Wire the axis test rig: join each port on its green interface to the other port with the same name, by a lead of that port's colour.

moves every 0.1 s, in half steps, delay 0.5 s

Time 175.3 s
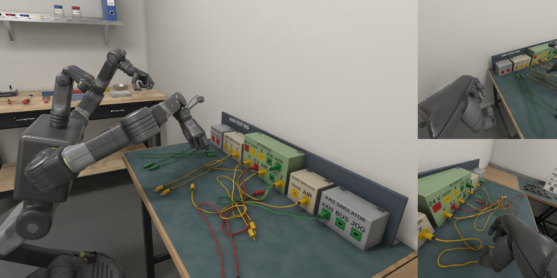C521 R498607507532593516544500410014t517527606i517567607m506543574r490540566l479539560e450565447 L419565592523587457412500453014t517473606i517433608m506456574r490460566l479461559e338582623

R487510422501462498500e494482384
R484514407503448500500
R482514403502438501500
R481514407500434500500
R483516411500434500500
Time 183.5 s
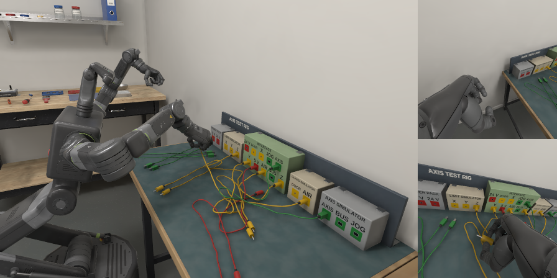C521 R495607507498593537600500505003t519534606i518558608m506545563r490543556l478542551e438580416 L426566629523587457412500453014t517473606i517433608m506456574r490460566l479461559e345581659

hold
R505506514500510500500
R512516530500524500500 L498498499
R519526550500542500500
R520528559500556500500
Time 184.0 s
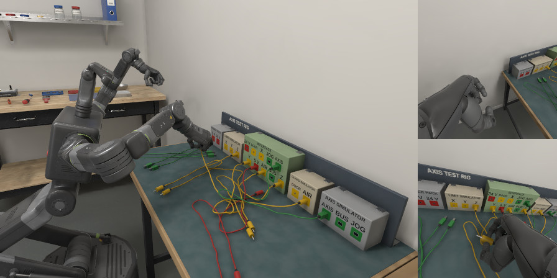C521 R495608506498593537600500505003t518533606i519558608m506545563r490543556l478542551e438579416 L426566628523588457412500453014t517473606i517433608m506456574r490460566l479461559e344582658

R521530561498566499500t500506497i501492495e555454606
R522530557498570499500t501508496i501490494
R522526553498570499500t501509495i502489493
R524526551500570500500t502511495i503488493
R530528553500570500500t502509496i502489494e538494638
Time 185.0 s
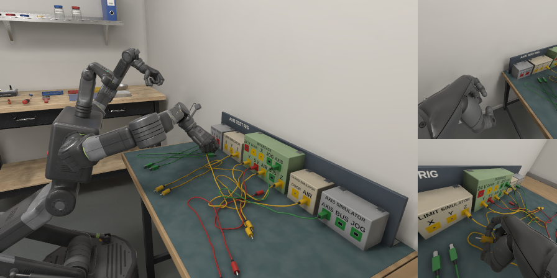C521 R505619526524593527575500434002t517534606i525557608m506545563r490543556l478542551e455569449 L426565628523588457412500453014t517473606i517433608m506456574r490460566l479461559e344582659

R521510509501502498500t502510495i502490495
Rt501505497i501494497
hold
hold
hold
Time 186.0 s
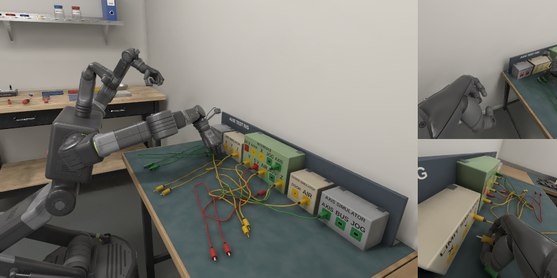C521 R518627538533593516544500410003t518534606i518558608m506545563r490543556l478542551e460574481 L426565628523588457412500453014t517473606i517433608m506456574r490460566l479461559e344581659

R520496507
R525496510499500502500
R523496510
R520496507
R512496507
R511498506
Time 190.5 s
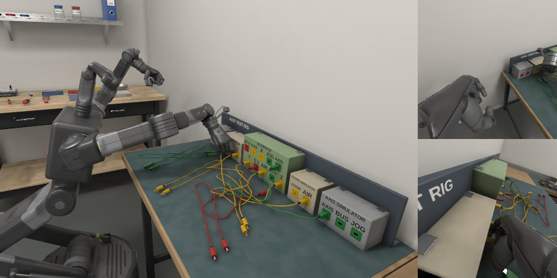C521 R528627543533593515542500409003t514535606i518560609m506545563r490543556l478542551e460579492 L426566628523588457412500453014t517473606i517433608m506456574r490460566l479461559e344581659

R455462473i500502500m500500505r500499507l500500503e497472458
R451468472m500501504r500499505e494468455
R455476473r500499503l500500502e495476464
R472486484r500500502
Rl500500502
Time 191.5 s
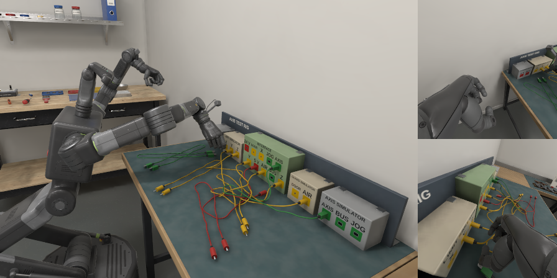C521 R517618537533593515542500409014t517526606i517567608m506544574r490540565l479539557e459569480 L426565628523587457412500453014t517473606i517433608m506456574r490460566l479461559e344581659

R500498497
hold
hold
hold
hold
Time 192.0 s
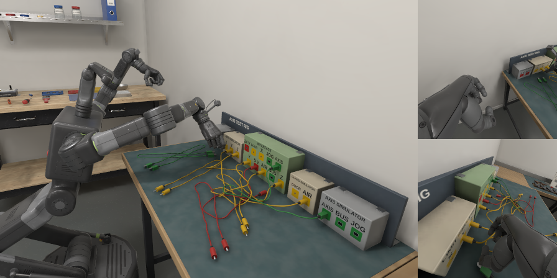C521 R517618537533593515542500409014t517526606i517567608m506544574r490541566l478539560e459569481 L426565628523588457412500453014t517473606i517433608m506456574r490460566l479461559e344581659

R478486486
R459472471
R440448446501494498500
R433432426502488497500e471446407
R433418410502482497500e454436386
R435414404502478497500e446446377
R439412402504474495500e445470369
R439412402505470494500e441490366
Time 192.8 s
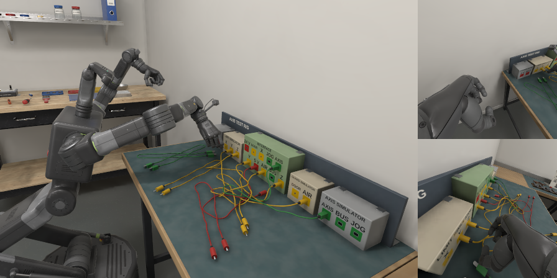C521 R513616535533593515542500409014t517526606i517567608m506544574r490541566l478539560e458568477 L426566628523587457412500453014t517473606i517433608m506456574r490460566l479461559e344581659

R440412401505470494500e442512372
R439410400505470496500e440526378
R442414402505472496500
R444414406505474496500
R448424417504480495500
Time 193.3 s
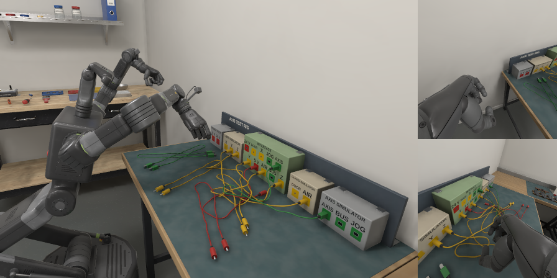C521 R499599517533592521554500416014t517526606i517567608m506544574r490541566l478539560e448556449 L426565628523587457412500453014t517473606i517433608m506456574r490460566l479461559e344581659

R455434430502484497500e471532452
R466452449501490498500e490528474
R478466463
R487482480500498500500
R493490492
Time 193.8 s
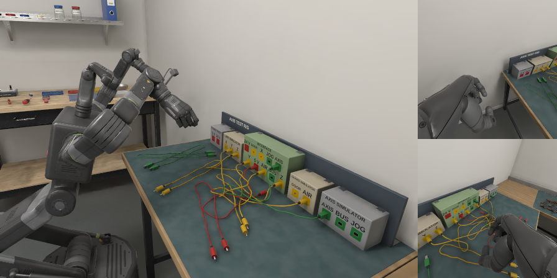C521 R483576492531589534574500433014t517526606i517567608m506544574r490541566l478539560e433562421 L426565628523588457412500453014t517473606i517433608m506456574r490460566l479461559e344582659

R497496498
hold
hold
B500498501
B500494502
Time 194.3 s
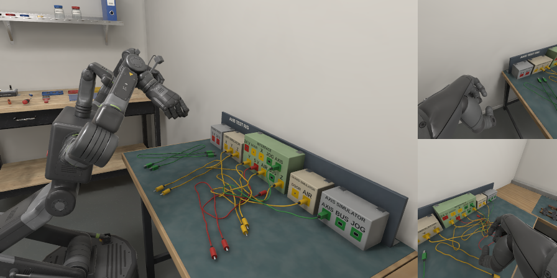C521 R476565480529588538579500439014t517526606i517567608m506544574r490541566l478539560e428567414 L426566628523588457412500453014t517473606i517433608m506456574r490460566l479461559e345582659

B500487504
B500480506
B500472508
B500465510
B500459512
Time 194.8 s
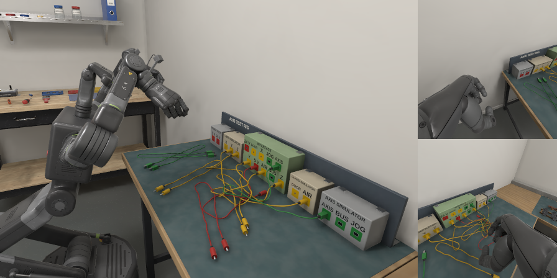C521 R476565480529588538580500440014t517526606i517567608m506544574r490541566l478539560e428567413 L426566628523587457412500453014t517473606i517433608m506456574r490460566l479461559e345582658

B500454514
B500448516
B500443517
B500438518
B500434520
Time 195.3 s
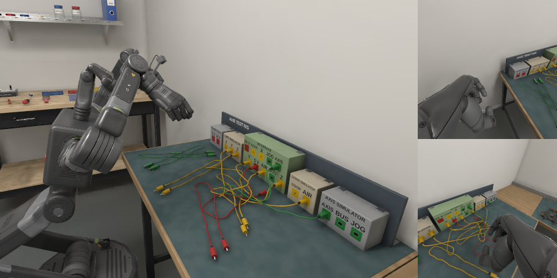C521 R481565471528588539581500442014t517526606i517567608m506544574r490541566l478539560e434568404 L427565617524588458413500451014t517473606i517433608m506456574r490460566l479461559e345582648

B500430521
B501427522
B501426522
B501424523
B500423523
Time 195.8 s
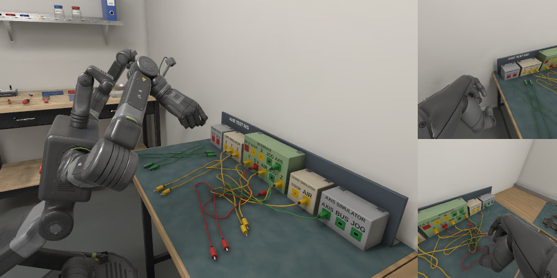C521 R493565453526588540584500446014t517526606i517567608m506544574r490541566l478539560e449567384 L431565595526587459416500446014t517473606i517433608m506456574r490460566l479461559e347582622

B500422523
B501424523
B501425522
B501426522
B500429521
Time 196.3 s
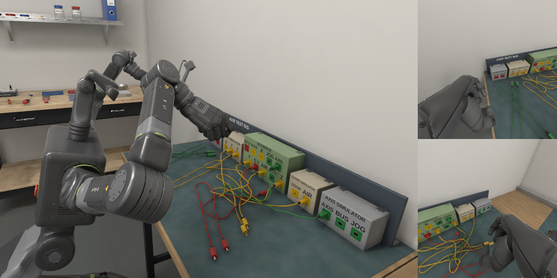C521 R510565429522588542588500453014t517526606i517567608m506544574r490541566l478539560e472567358 L437566566530588462421500439014t517473606i517433608m506456574r490460566l479461559e351582586

B500431521
B500436520
B501440518
B501445516
B500450515
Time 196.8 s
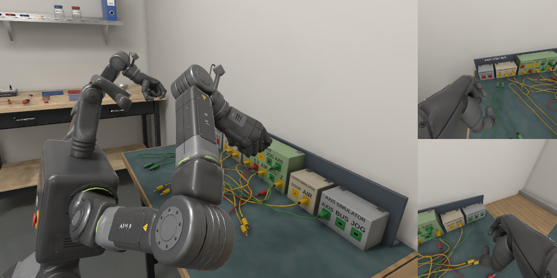C521 R531565406519588544592500461014t517526606i517567608m506544574r490541566l478539560e498567332 L446565536532588464426500433014t517473606i517433608m506456574r490460566l479461559e359582550

B500457513
B500462512
B500469509
B499475507
B500483505
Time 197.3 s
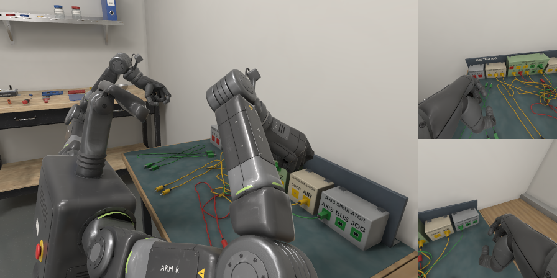C521 R548565388516588545594500467014t517526606i517567608m506544574r490541566l478539560e522567312 L456565513535588467431500428014t517473606i517433608m506456574r490460566l479461559e368582520

B500490503
hold
hold
hold
hold
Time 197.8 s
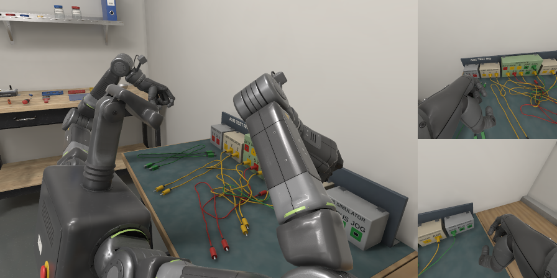C521 R558565379514588546595500470014t517526606i517567608m506544574r490541566l478539560e535567301 L461565501536588468433500426014t517473606i517433608m506456574r490460566l479461559e373582503

hold
hold
Lt500502503i499497504
Lt501510512i498487514
Lt501523517i497473516
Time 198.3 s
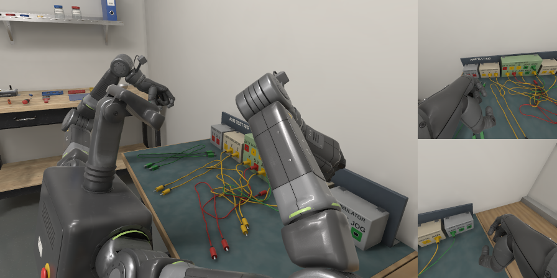C521 R558565379514588546596500471014t517526606i517567608m506544574r490541566l478539560e537567300 L461565500536588468433500425014t517473606i517433608m506456574r490460566l479461559e374582501

Lt499532513i499471511
Lt498528505i500477502
Lt498516499
Li501496499
hold
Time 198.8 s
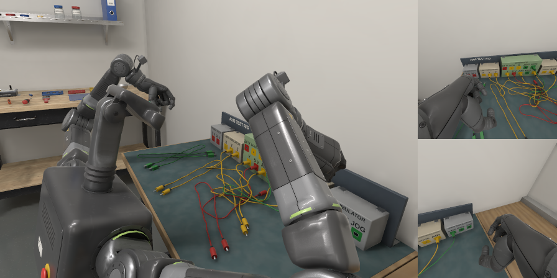C521 R559565379514588546596500470014t517526606i517567608m506544574r490541566l478539560e537567300 L461565500536588468433500426025t518480615i515424619m506456574r490460566l479461559e374582501

L498498499t499497501i500502501
L504510511500496500500t500491501i500507501
L515526527500492500500t500486501i500511501
L528546549500482497500t500487500i500513500
L537562564499474494500t500489500i500513500
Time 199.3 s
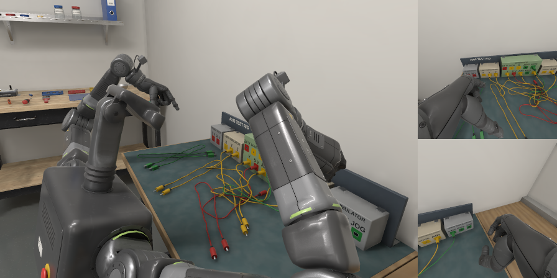C521 R559565379514588546596500470014t517526606i517567608m506544574r490541566l478539560e537567300 L461565500536588468433500426071t516511623i515395624m506456574r490460566l479461559e374582501

L541572575499464494500t500488500i500513500
L545580580499458494500t500485500i500513500
L546580581500452493500t500488500i500512500
L548582582502450491500t500490500i500512500
L549582581503448492500t500492500i500510500e525504510
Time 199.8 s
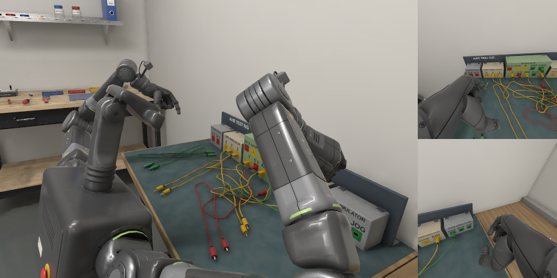C521 R559565379514588546596500470014t517526606i517567608m506544574r490541566l478539560e537567300 L465572507539587471439500420049t515497624i515409625m506456574r490460566l479461559e374584501

L549582581503448492500t500493500i500504500
L546582578502452494500t500497500i500503500
L543582571502458494500t500499499i500503499
L538576562504466495500t500491498i501511498m500500498r500500498l500500499
L532568553504474495500t500498500i500501500m500500501r500500501l500500501
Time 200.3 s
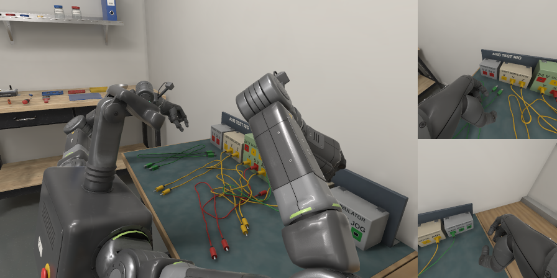C521 R559565379514588546596500471014t517526606i517567608m506544574r490541566l478539560e537567300 L477592528552585487472503404021t515479625i515429625m506456574r490460566l479461559e375589503

L522552540502482497500t500492499i500506499m500500499r500500499l500500499
L518540529501488498500t500504501i499495501m500500501r500500501l500500501
L509520515
L504508505
hold
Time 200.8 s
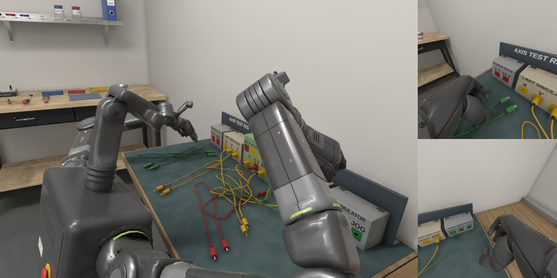C521 R559565379514588546596500470014t517526606i517567608m506544574r490541566l478539560e537567300 L488612546556582508507505400008t515470623i516438624m506456573r490460565l479461559e385591507

hold
hold
hold
hold
hold
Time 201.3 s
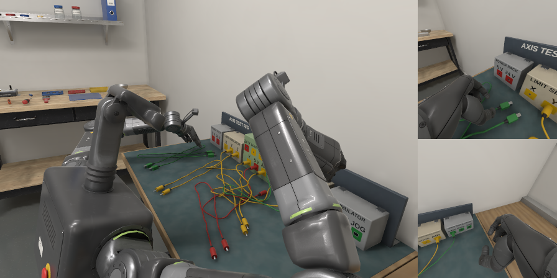C521 R559565379514588546596500471014t517526606i517567608m506544574r490541566l478539560e537567300 L491619552556582512514505401013t515473624i515434625m506456574r490460566l478461560e390593508

hold
L497496500
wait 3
L520506503e525494504
L541518506500498500500e544490506
L554534506502496501500e555496507
L545544504
L529546502
L512534501
